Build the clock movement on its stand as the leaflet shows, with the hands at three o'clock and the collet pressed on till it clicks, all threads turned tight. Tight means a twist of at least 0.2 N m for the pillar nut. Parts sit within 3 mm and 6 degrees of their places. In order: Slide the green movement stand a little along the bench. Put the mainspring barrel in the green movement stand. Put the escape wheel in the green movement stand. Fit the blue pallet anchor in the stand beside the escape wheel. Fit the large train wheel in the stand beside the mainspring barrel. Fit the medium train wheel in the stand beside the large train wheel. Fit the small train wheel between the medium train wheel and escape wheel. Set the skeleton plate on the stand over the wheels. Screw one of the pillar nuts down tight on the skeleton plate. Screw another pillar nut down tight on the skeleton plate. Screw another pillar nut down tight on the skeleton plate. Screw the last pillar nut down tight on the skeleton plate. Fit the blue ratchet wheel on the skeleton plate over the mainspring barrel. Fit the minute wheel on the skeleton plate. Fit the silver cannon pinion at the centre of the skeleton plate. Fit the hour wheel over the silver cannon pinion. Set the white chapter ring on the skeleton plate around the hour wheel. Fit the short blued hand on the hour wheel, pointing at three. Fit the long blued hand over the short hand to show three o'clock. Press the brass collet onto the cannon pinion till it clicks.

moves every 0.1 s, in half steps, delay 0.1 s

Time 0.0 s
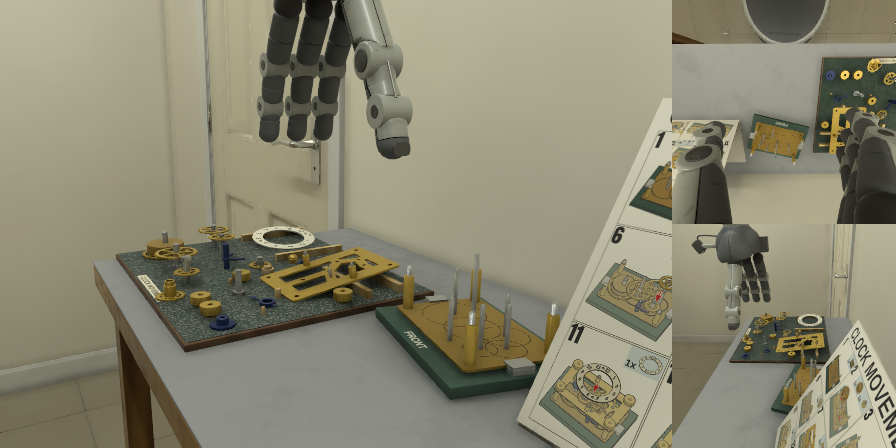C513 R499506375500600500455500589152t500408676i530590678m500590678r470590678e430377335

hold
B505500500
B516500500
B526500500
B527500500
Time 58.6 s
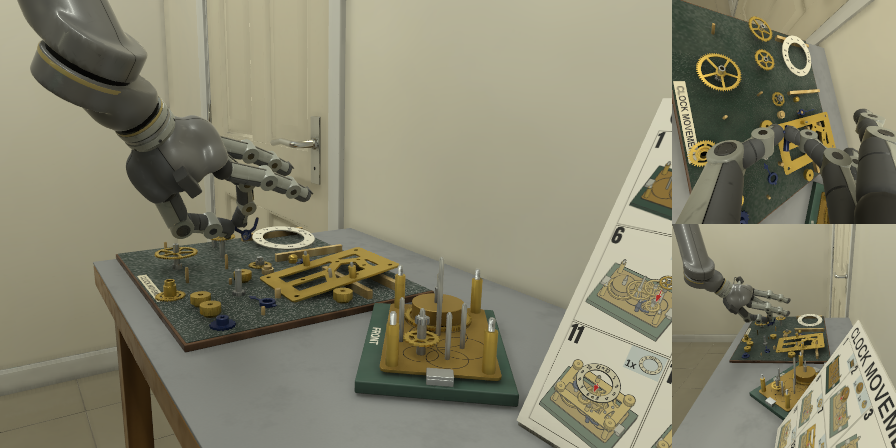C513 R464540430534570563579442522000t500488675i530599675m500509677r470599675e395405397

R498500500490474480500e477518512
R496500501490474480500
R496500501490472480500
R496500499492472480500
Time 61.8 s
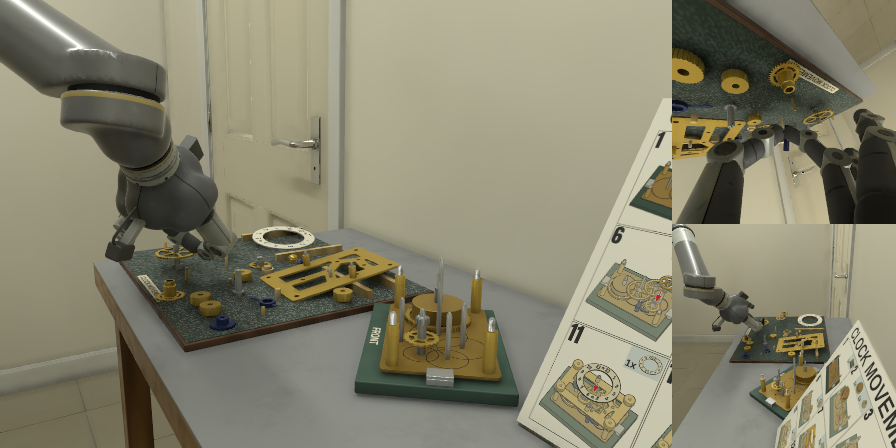C513 R453549429507570572409475533000t500488675i530599675m500509677r470599675e367453411

R493502496500472480500e496530501
R491502496500472480500
R490502498500474482500
R493502496501478484500
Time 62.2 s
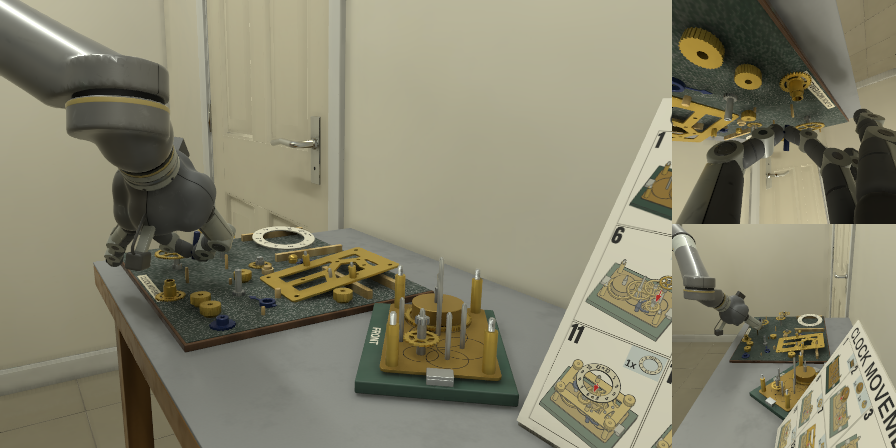C513 R451550428502569572401491512000t500488675i530599675m500509677r470599675e366460411

R495502497501480486500
R496500497500486488500
R496500499502490492500
hold
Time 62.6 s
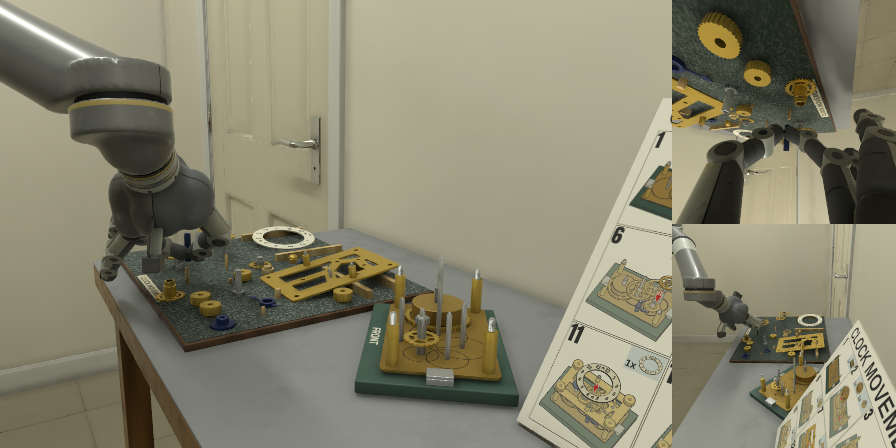C513 R450550428499569572400502497000t500488675i530599675m500509677r470599675e365464411

R500500498500498500500
hold
hold
Ri500502499r500502499
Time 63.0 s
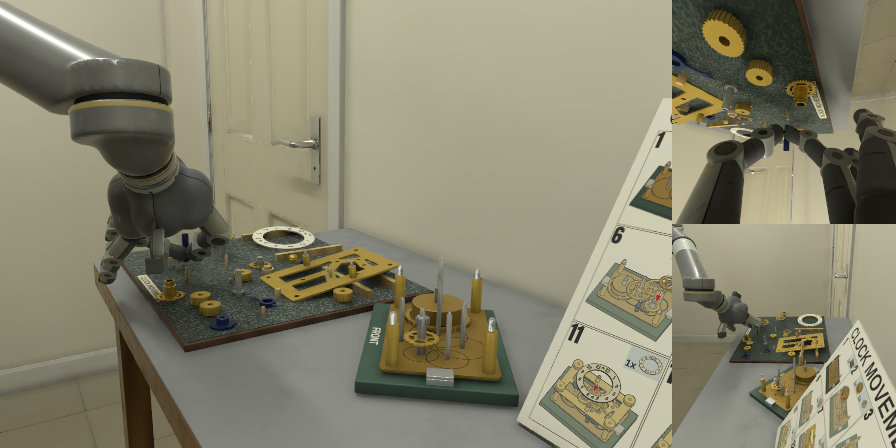C513 R449550428499569573400503495000t500488675i530599675m500509677r470599675e366464412

Ri500506497r500506497
hold
Ri500506497r500506497
Ri500504497r500504497
Ri500502499r500502499
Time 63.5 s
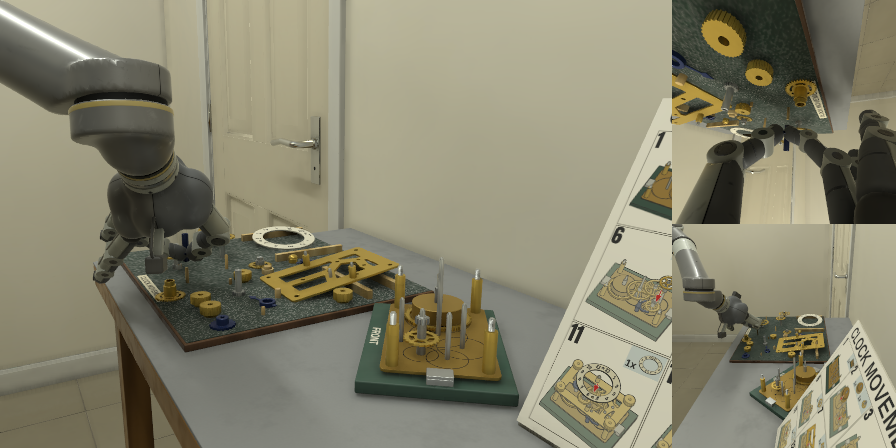C513 R449550428498569573400503495000t500488675i530606672m500509677r470606672e366464412

Ri500502499r500502499
R500500500i500502499r500502499
hold
hold
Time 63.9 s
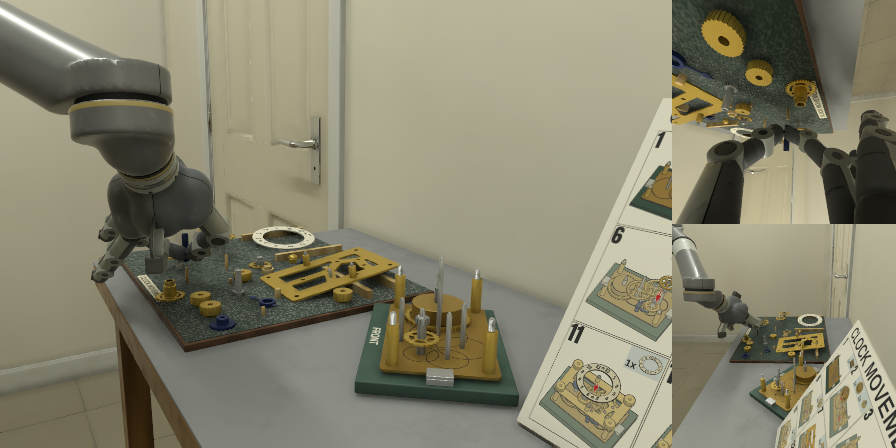C513 R449550428499569573400503495000t500488675i530607671m500509677r470607671e366464412

R500506498504500501500
R501512494510500502500
R503512495
R500510498504500501500e515508507
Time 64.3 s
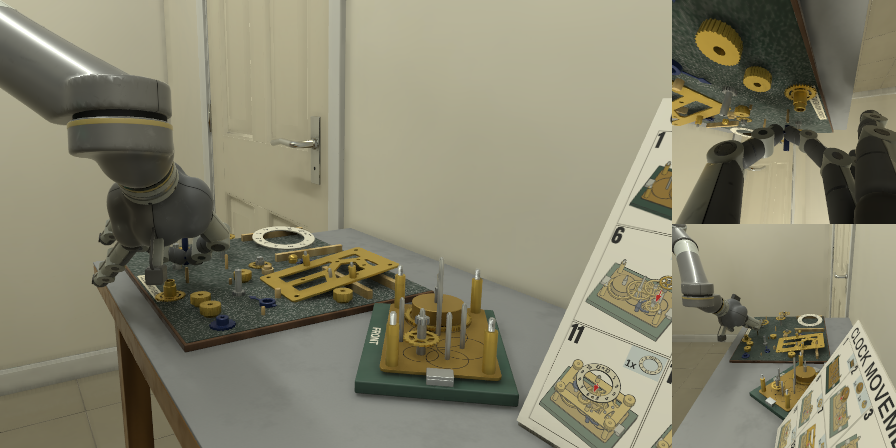C513 R449552427498566575400503495000t500488675i530606672m500509677r470606672e369464413

R498508500e506508501
R500506500e502506500
R502506498e504506501
R500506498e504506501
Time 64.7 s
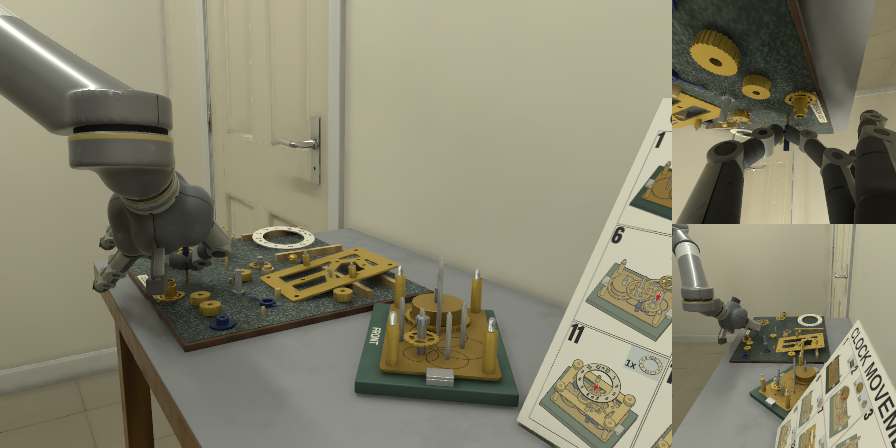C513 R450553427498565576400502495000t500488675i530606672m500509677r470606672e371465413

R500504500e500502500
R500504500e502502500
Re504500501
hold
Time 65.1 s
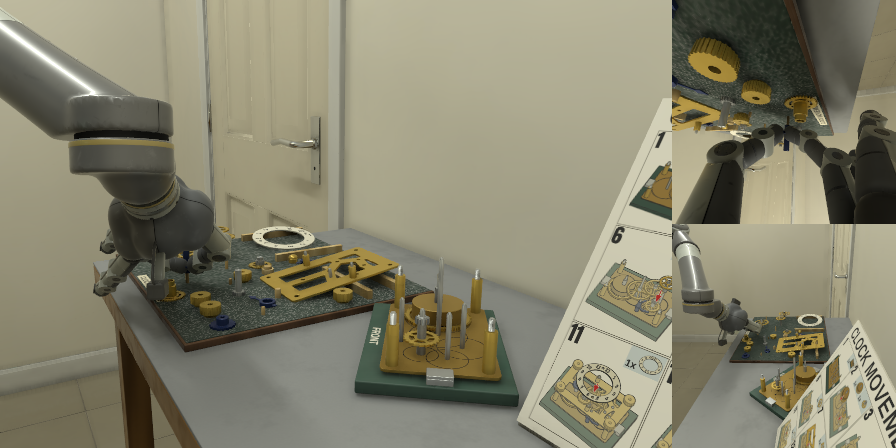C513 R450554427498565576400502495000t500488675i530606672m500509677r470606672e372465414

hold
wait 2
R500504500
R500508500
R500510500
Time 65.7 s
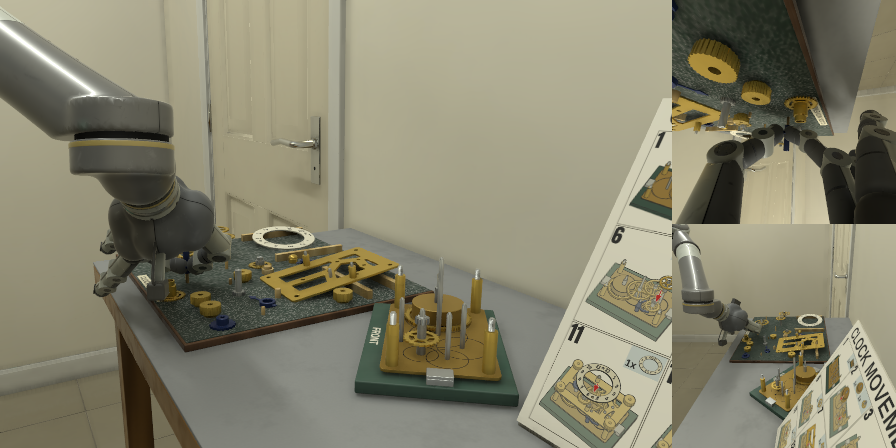C513 R450555427498565576400502495000t500488675i530606672m500509677r470606672e372465414

R500512500
R500512498e500512500
R500510498e500510500
Re500504500
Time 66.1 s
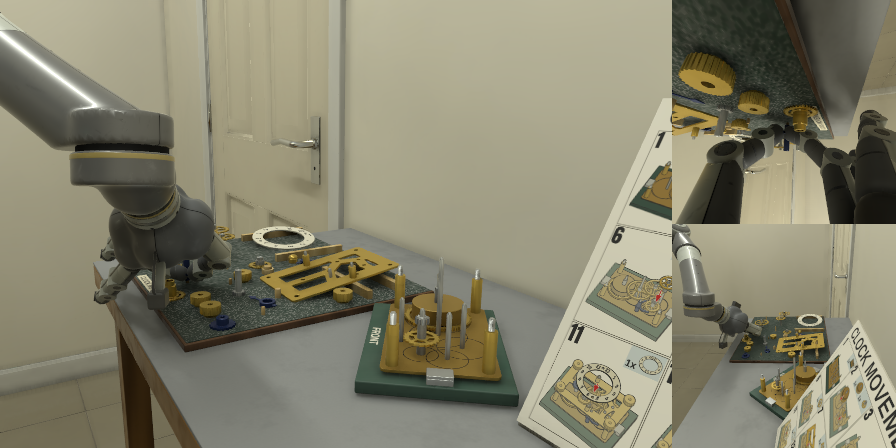C513 R450558427498565576400503495000t500488675i530606672m500509677r470606672e372468414

hold
hold
Rt500503499m500495498
Rt500499500m500499500
R500500500t500498500m500501500
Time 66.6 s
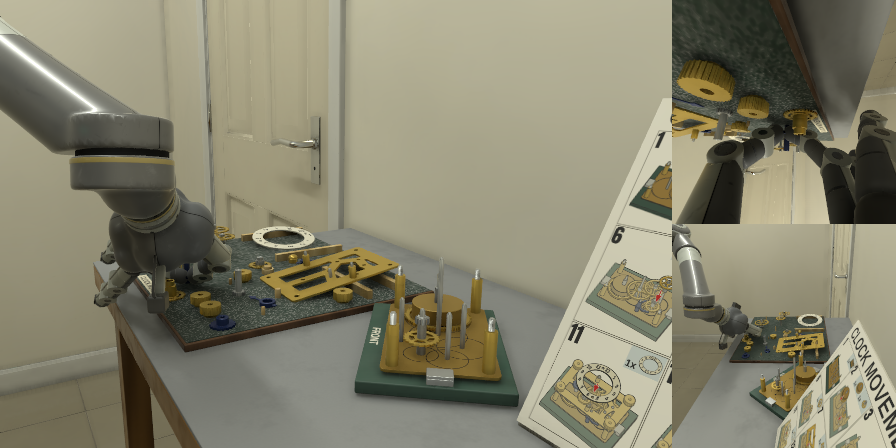C513 R449558427498565576400503495000t500488675i530606672m500509678r470606672e372468414

Rt500497500m500503500
Rt500497500m500504500
Rt500495500i500505496m500506500r500505496
Ri500512492m500505500r500512492
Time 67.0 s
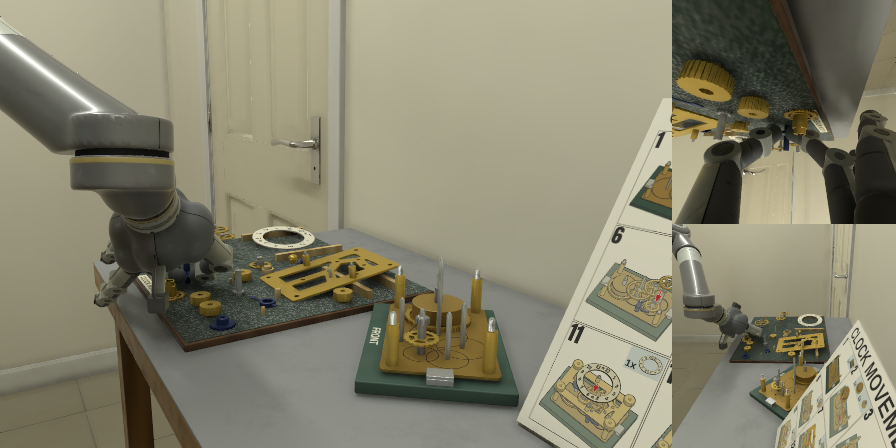C513 R449558427498565576400503495007t500483676i530606671m500514678r470606671e372468414

Ri500510493m500504500r500510493
Rt500498500i500516488r500516488
Ri500510492r500510492
Ri500508493r500508493
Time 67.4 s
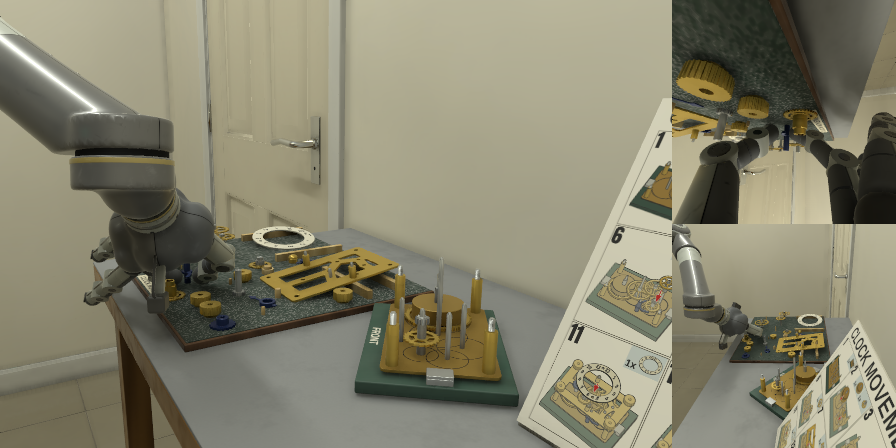C513 R449558427498565576400503495013t500481676i530618663m500517678r470618663e372468414

hold
R500496500i500503497r500503497
R500490500i500504497r500504496
R500482500
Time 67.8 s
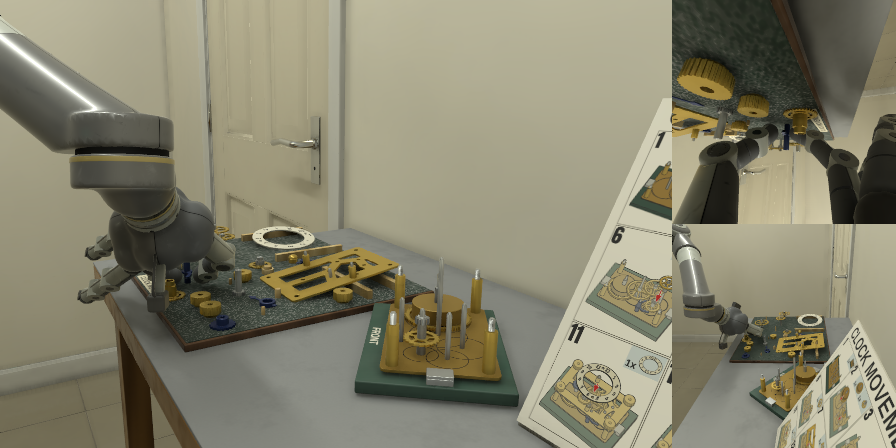C513 R449557427498565576400502495014t500480676i530622660m500518678r470621660e372468414

R500472500i500503498
R500460500502504500500
R498448500502512500500e464468486
R498452502500518500500e439474477
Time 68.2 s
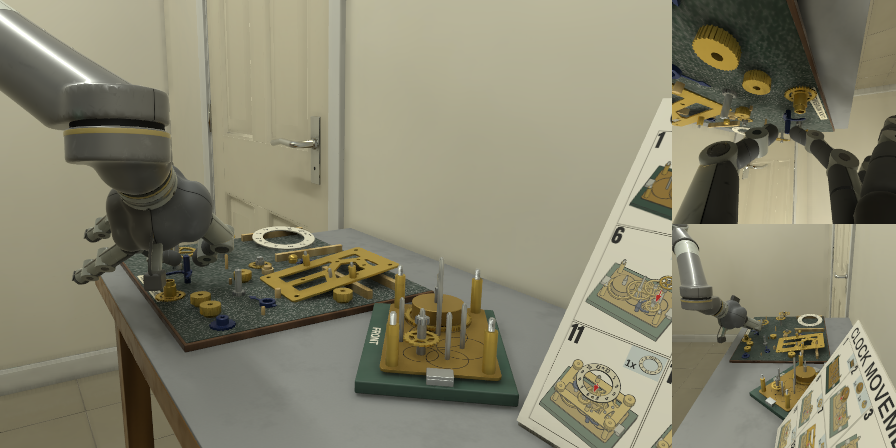C513 R450548427501564577400502499014t500480676i530625657m500518678r470621660e368461412

R496474501500522500500e438488473
R497490504500524500500
R499494506500522500500
R500496502500512500500
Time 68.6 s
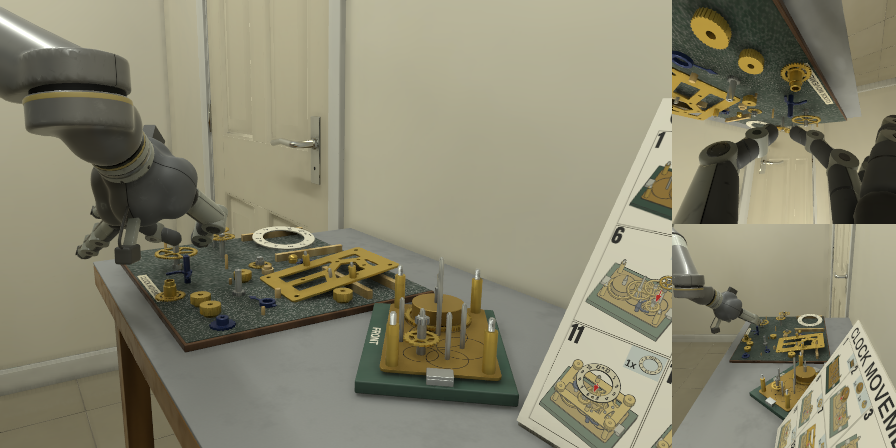C513 R449545428512565575401502514014t500480676i530624658m500518678r470621660e358459408

hold
hold
hold
hold
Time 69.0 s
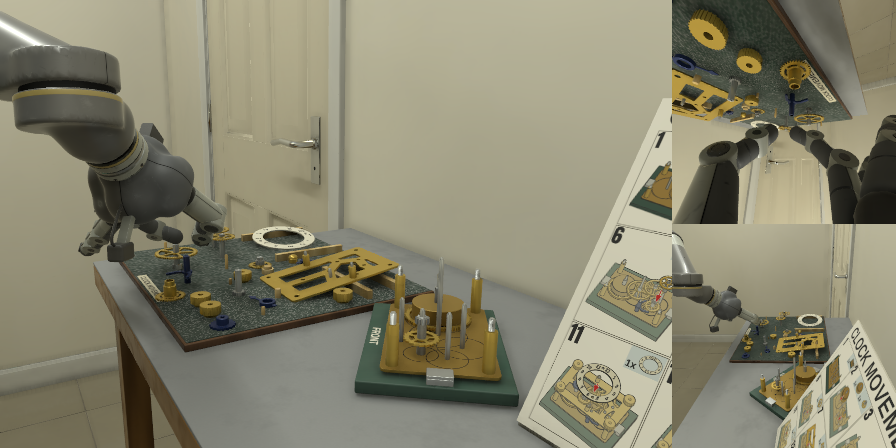C513 R449544428515565575402502518014t500480676i530624658m500518678r470621660e354459406

Re505488503
Re519464508
Re532446511
Re541442510
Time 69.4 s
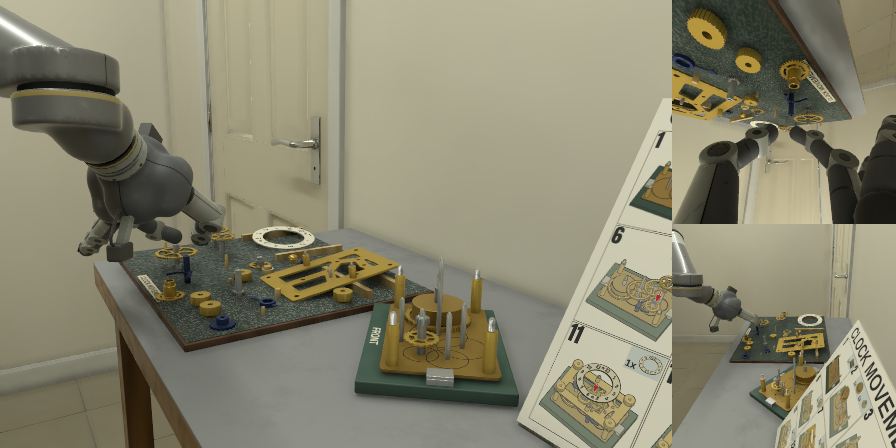C513 R449544428515564575402502517014t500480676i530624658m500518678r470621660e356455407

R500500500e541440508
Re542440507
Re544442503
Re545444501
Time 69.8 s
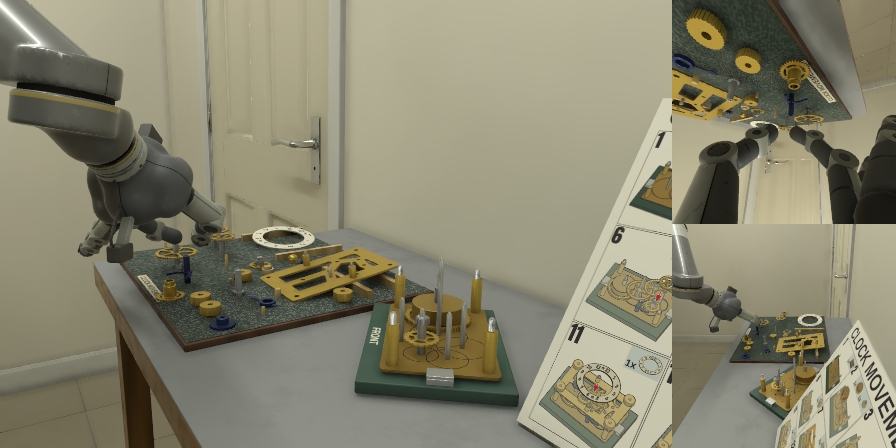C513 R449544428515564575402502517014t500480676i530624658m500518678r470621660e365443409

Re545448499
Re547448498
Re548450496
Re548452494
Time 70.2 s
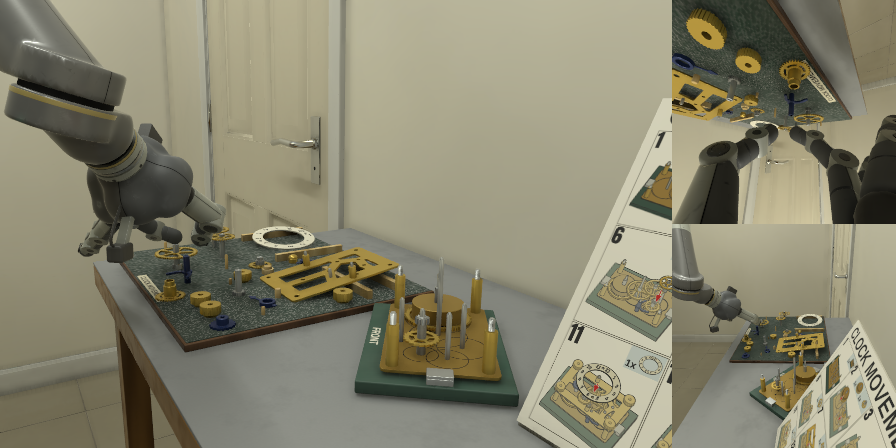C513 R449544428515564575402502518014t500480676i530624658m500518678r470621660e376431408

Re551454492
Re553456489
Re554458487
R504498509500504500500t500497500m500503500e531466488
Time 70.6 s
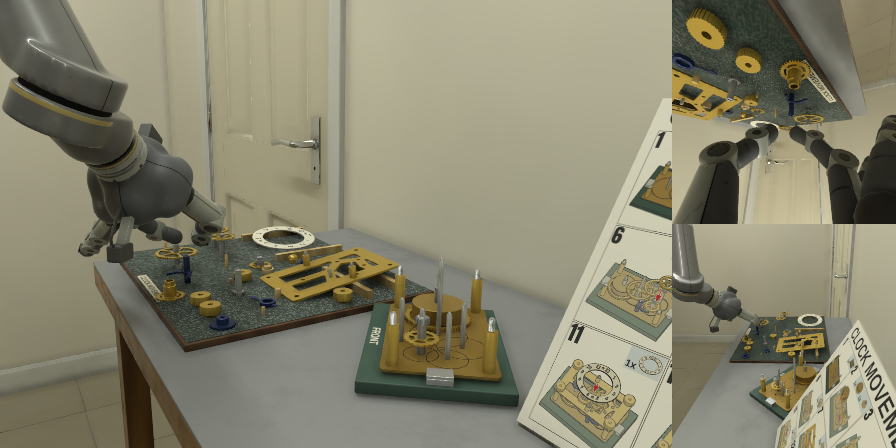C513 R449545428515564575402502518014t500480676i530624658m500518678r470621660e390419406

R509494526500512500500e493474486
R509494537498518502500e467480483
R508494532498524500500
R507494524500526500500
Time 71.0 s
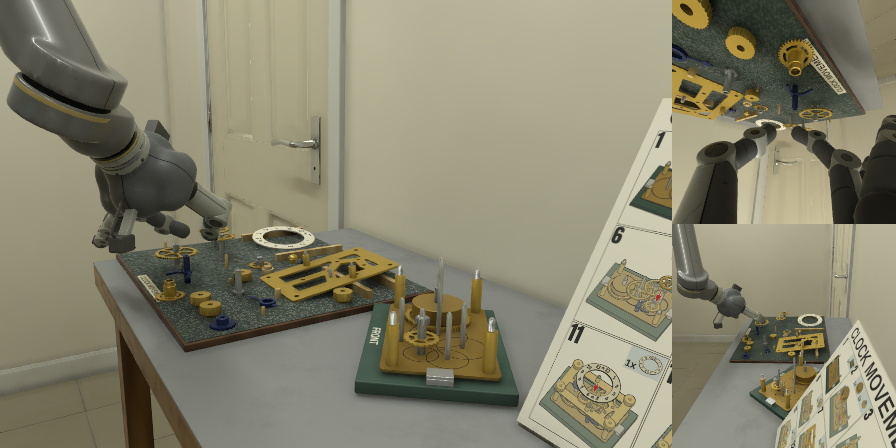C513 R451544434522565573404502527019t500478676i530624658m500520678r470621660e388416404

R504496519500530500500
R502498519500532500500
R499498516500532500500
R500498512500534498500
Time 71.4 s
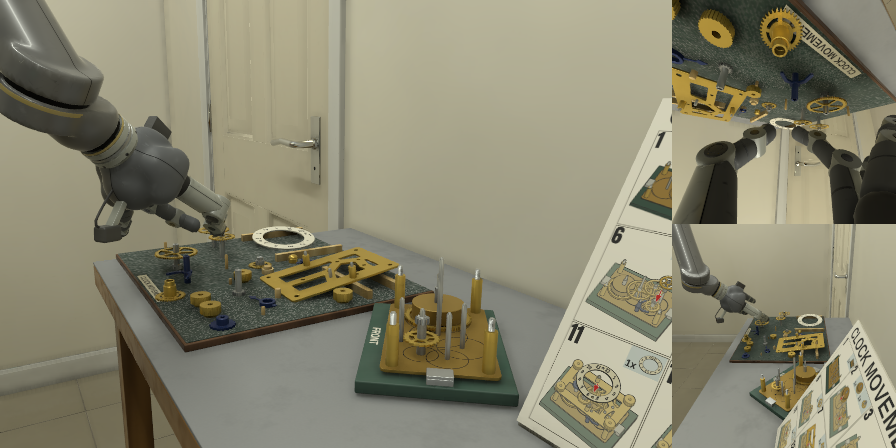C513 R452543438538565566412502548020t500477676i530624658m500521678r470621660e378413400

R500498510500536498500
R498500510500536500500
R496500509498536500500e439512477
R497500505498536500500e433522478
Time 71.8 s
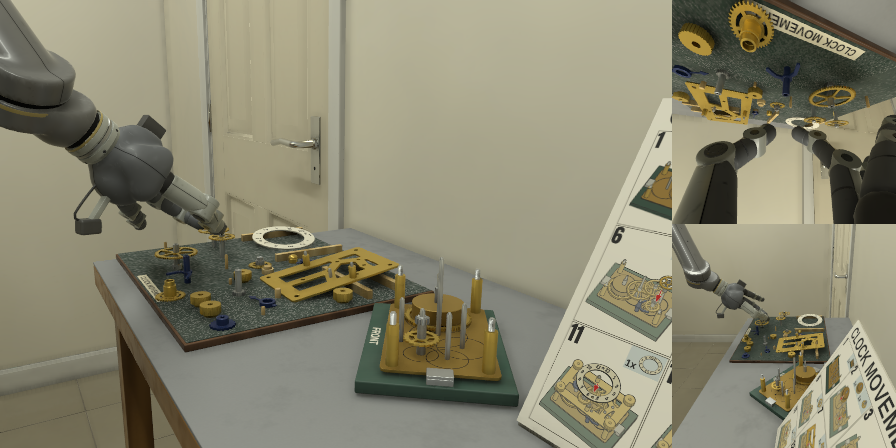C513 R453543440554565554428502570020t500477676i530624658m500521678r470621660e366414395

R495500505500534500500
R495500505498532502500r500505496
R495500503497530505500
R498500502494528511500r500503497
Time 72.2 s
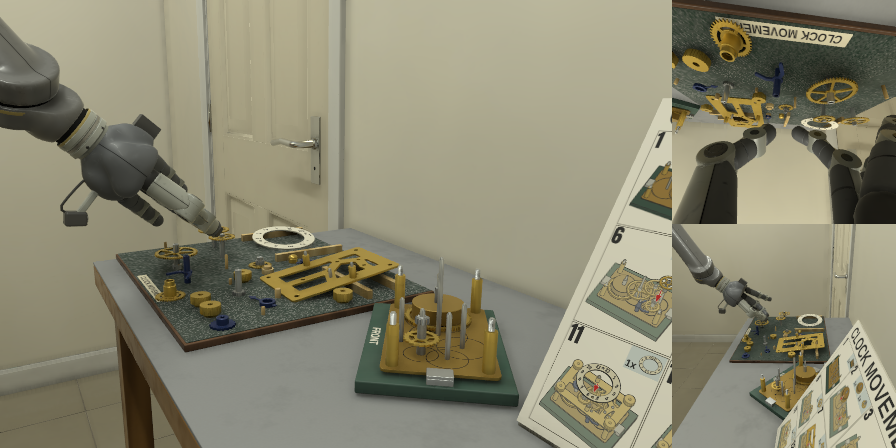C513 R452543441565567536450502587020t500477676i530624658m500521678r470624657e349421390

R498500502492524517500
R498500500492520521500
R498500498491514525500
R499500496490508529500r500499501
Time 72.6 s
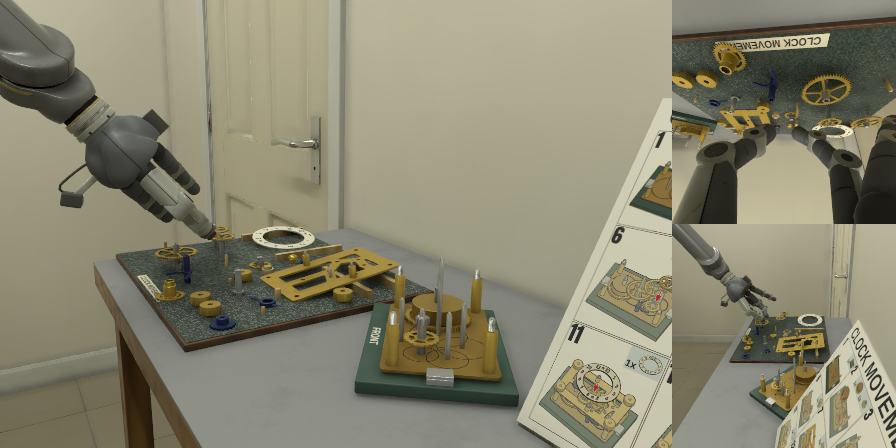C513 R451543441560576523463501593020t500477676i530624658m500521678r470625656e350419390

R499500496492502529500
R501500494492500531500
R500498492491500533500
R499498494491500533500
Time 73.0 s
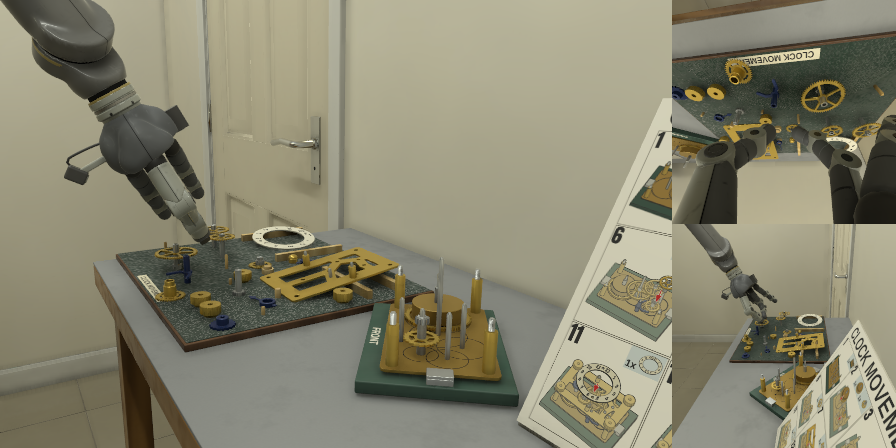C513 R450544439542589516465500594020t500477676i530624658m500521678r470624657e370406391

R497500493492500531500
R498502491492498531500
R498502491492498529500
R500500492492500527500
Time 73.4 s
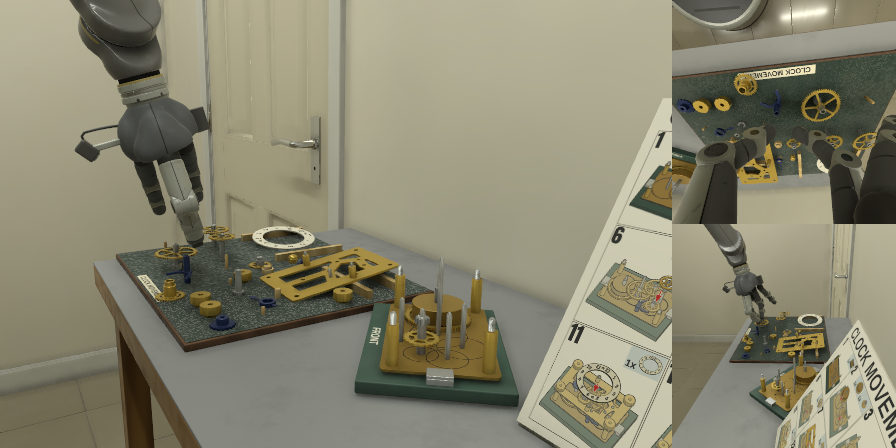C513 R449544438521597510465498594020t500477676i530624658m500521678r470624657e392397390

R496502491492500527500
R496502489495500525500
R499502487496500520500
R498502491497500514500
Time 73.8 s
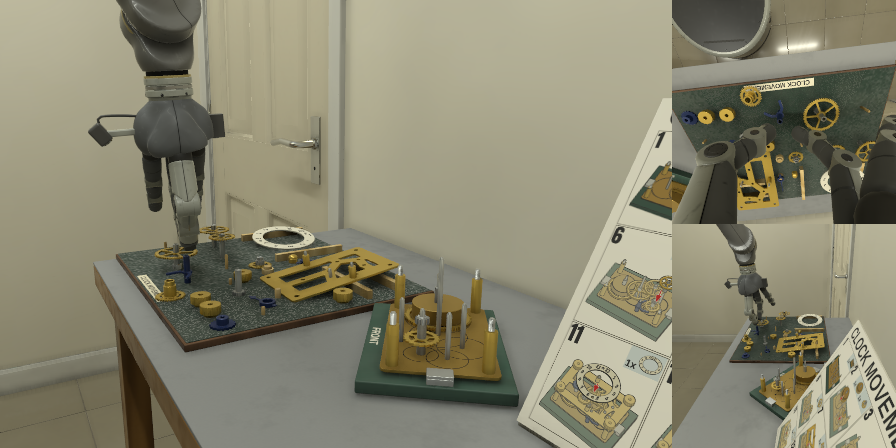C513 R448545435503600505465496594020t500477676i530624658m500521678r470624657e406395389

hold
hold
R500500498
hold
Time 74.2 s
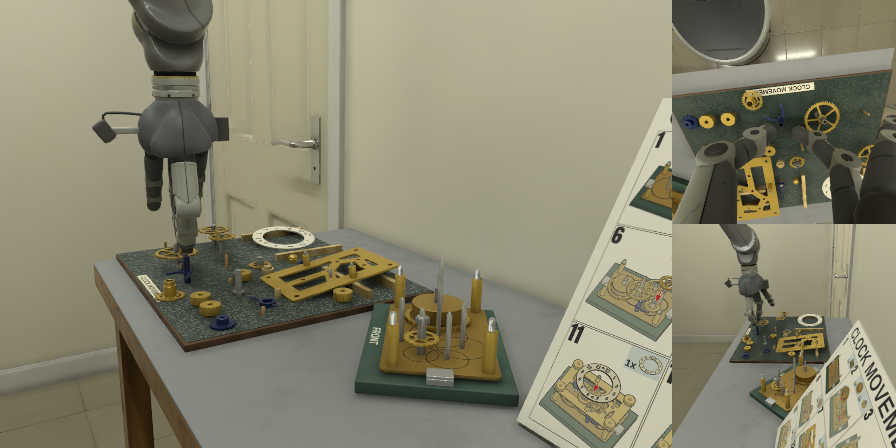C513 R447545435499600504465495594020t500477676i530624658m500521678r470624657e410396388

hold
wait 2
R500510500
R502518498
R502528498498500502500
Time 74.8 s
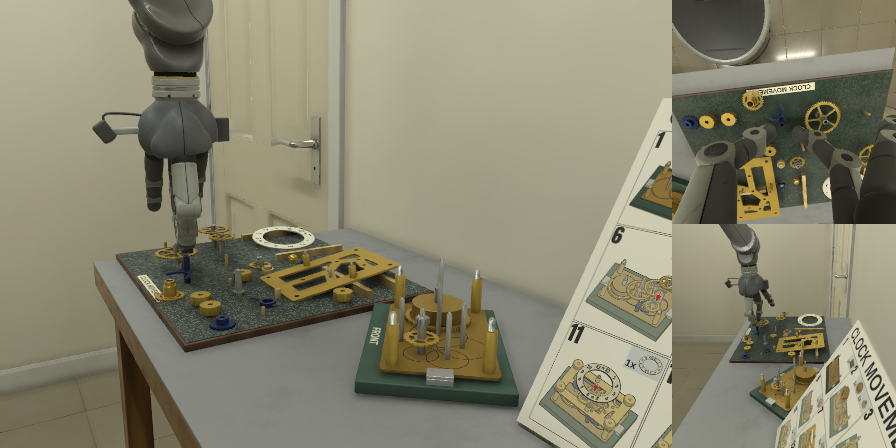C513 R448546435499600504465495594020t500477676i530624658m500521678r470624657e410396389

R502530500
R500526500
R500516500
R500508500
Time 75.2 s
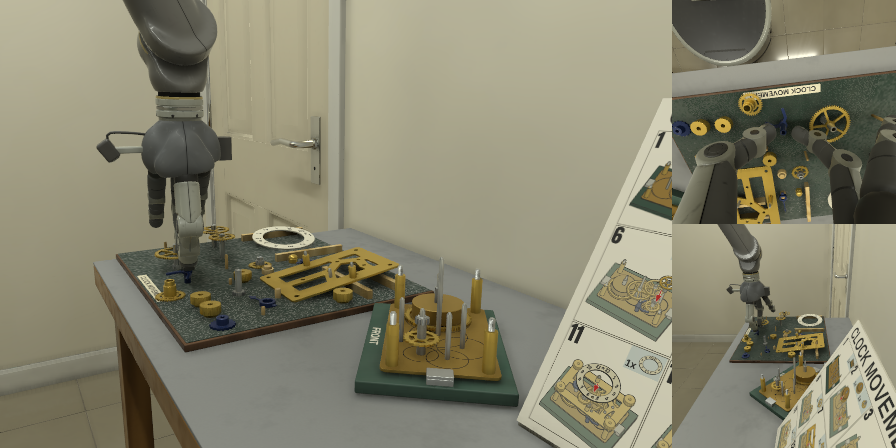C513 R448552435498600503465496594020t500477676i530624658m500521678r470624657e412400392

hold
R500500500
hold
hold
hold
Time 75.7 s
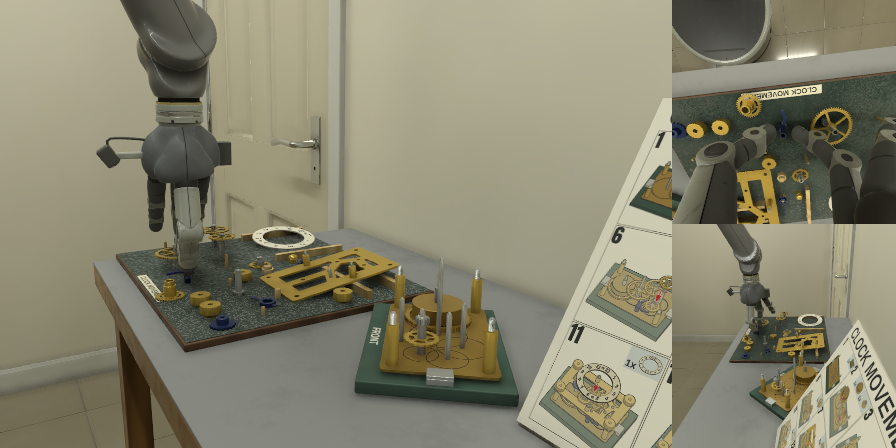C513 R448553434498600503465496594020t500477676i530624658m500521678r470624657e413401393

Rt500505500m500495500
hold
Rm500495500
Rt500505500m500495500
Rt500504500m500495500
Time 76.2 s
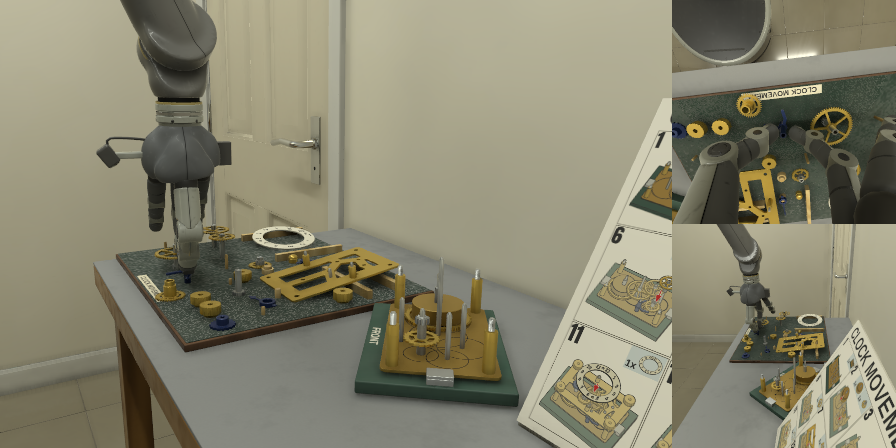C513 R448553434498600503465496594011t500481676i530624658m500516678r470624657e413400393

Rt500504500m500495500
Rt500501500m500499500
Rt500503499i500499500m500495498r500498502
Rt500505498i500495504m500491496r500493506
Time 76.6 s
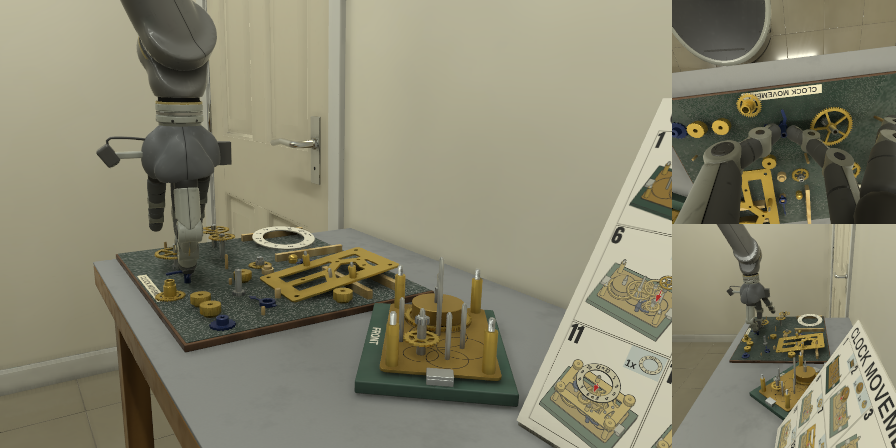C513 R448553434498600503465496594006t500484676i530624658m500513679r470624657e413400393

Ri500492507
R500494500t500506497i500493506m500491496r500492506
R500484500i500494504r500492506e489492494
R500468498t500506498i500495504r500492506e482482486
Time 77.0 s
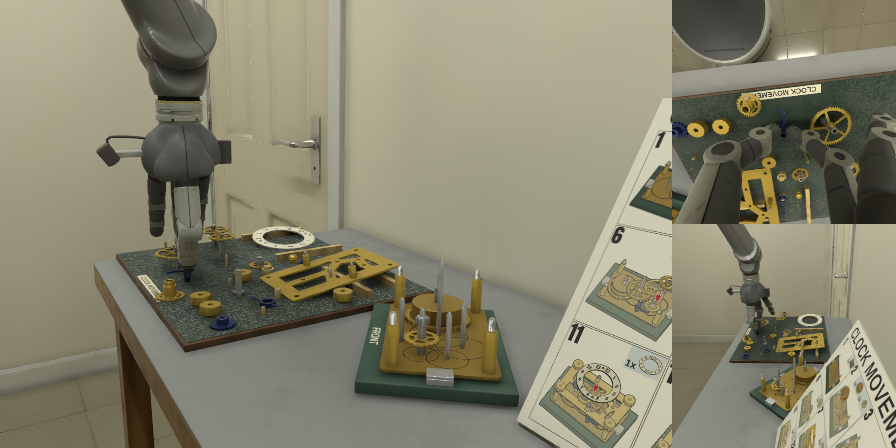C513 R448552435498600503465496594004t500484676i530613667m500512678r470616664e413400393

R500452498i500497502r500492505
R500448500r500492505
R498458500500500500500r500492505
R500474498i500498501r500492505
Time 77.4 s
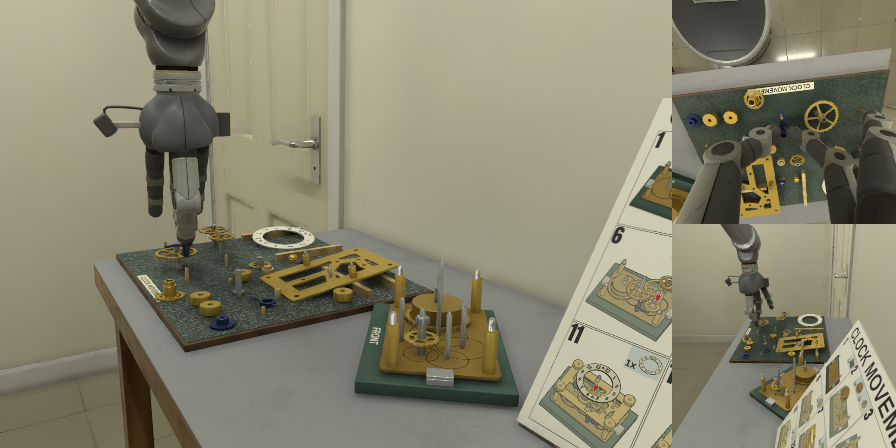C513 R448542434498600504465496594004t500484676i530608670m500512678r470606671e409395388

hold
R500498500i500497501r500497501
Ri500497502
Ri500496502r500499500
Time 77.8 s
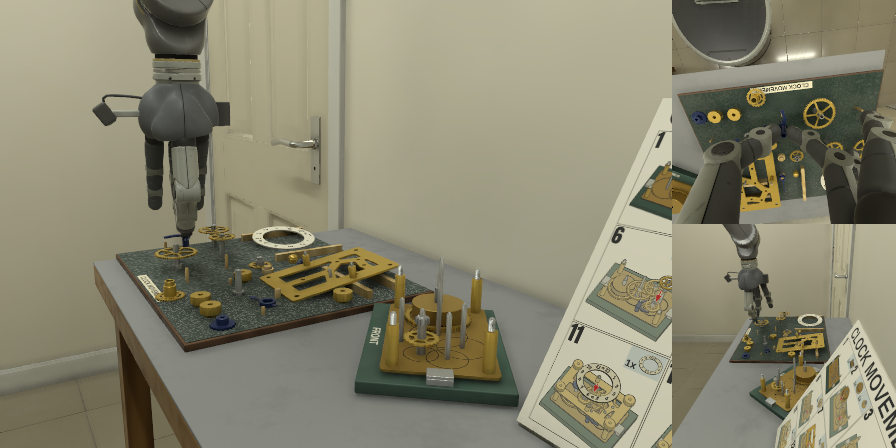C513 R448540434498600504465496594004t500484676i530605672m500512678r470599675e408393386

R505500495500498500500i500495503r500497501
R515496489500496500500i500497501r500496502
R532492476500490500500i500498501
R551486460500480500500
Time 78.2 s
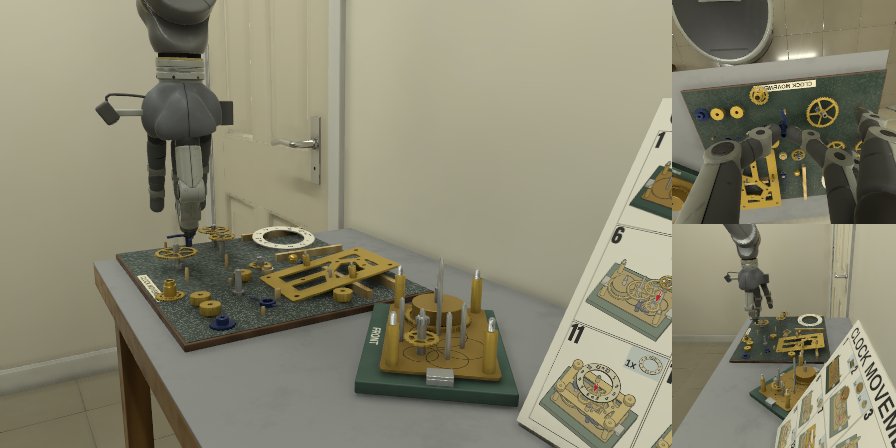C513 R450539433498600504463496593004t500484676i530600674m500512678r470596676e409393385

R566482446500474502500i500497501
R578478439500472502500e547484469
R581478435500470500500
R581478435498468500500i500497501r500499500
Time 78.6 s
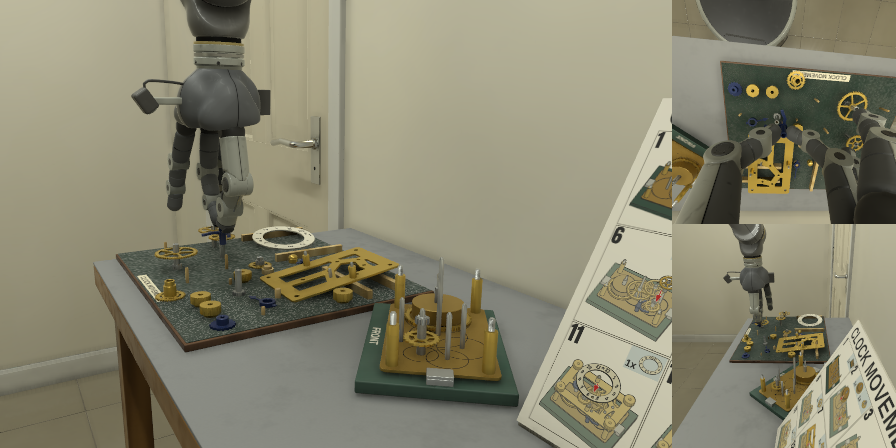C513 R465535421497600503445496583004t500484676i530597675m500512678r470595676e419389379

R583478433498468500500
R585478434500468500500
R581478435500470500500
R581476435498470500500e537498471
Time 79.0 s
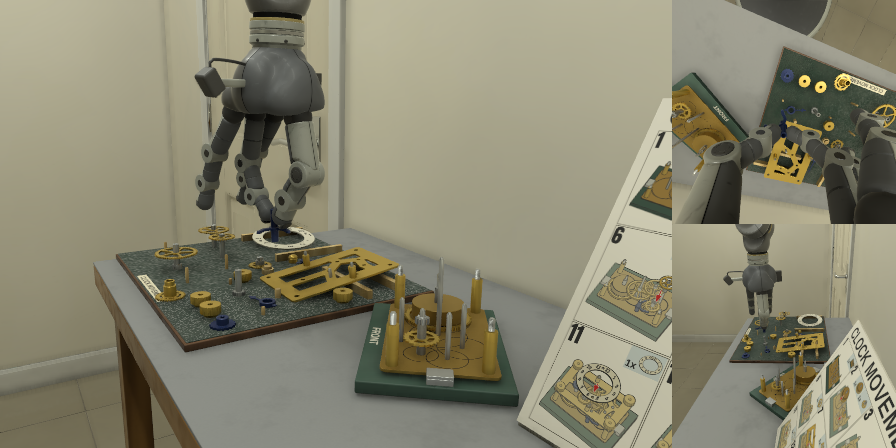C513 R483530406496600502426496567004t500484676i530595676m500512678r470594677e430387371

R583478435498468500500e536500473
R583478435498468500500e541502472
R578480437498470500500e539502471
R571482441500474500500e534504474
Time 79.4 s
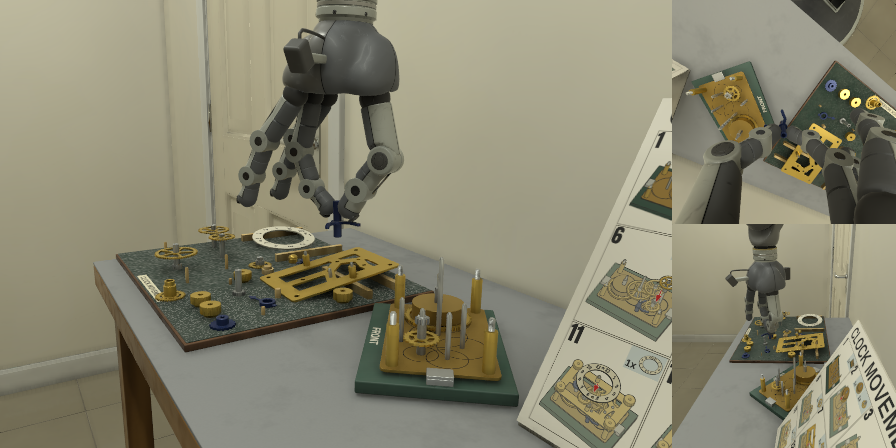C513 R501525392496600500412496548004t500484676i530595676m500512678r470594676e439386364

R561488451500478500500
R549498461498482498500
R534512474498486498500
R517522485
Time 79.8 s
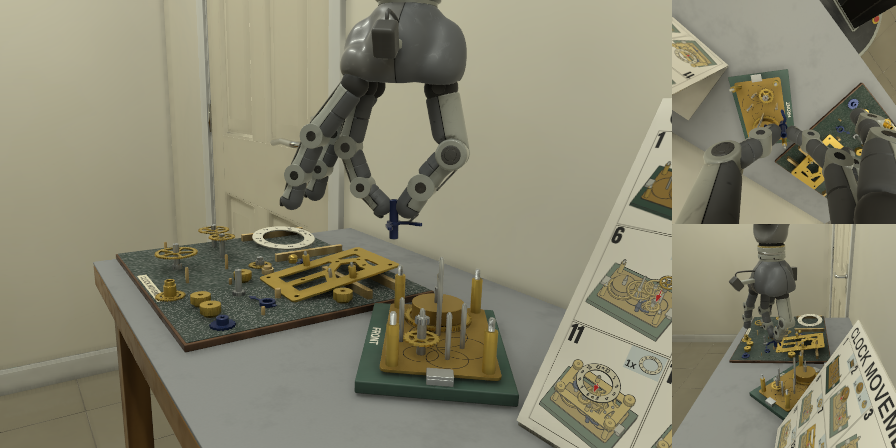C513 R514524382496600500406496533004t500484676i530595676m500512678r470594676e446388359

R507520495500498500500
R502510498
R500502500
hold
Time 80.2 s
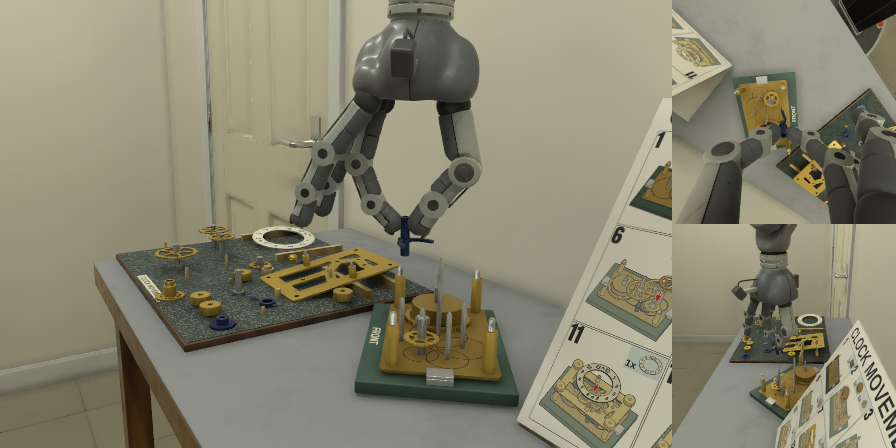C513 R515527380496600499405496531004t500484676i530595676m500512678r470594676e450390359

hold
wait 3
R500508500
R500518502502498502500
R500528502e527512489
